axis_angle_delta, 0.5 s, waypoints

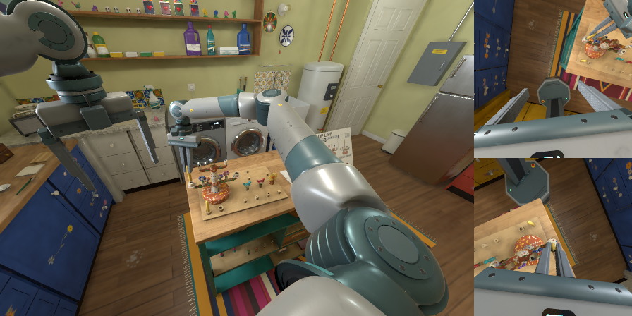R 672 -273 215, -12 16 -98, 82 57 -1, 13. L 520 -62 429, 0 0 -100, 0 -100 0, 128. Camera 122 -61 677, 59 -55 -59, -68 -73 0

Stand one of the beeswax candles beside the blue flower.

right position: 0.1 0.0 -0.6; rotation: 0.48 -0.87 -0.08 0.4; gripper: 0.8
left position: -0.1 -0.1 0.0
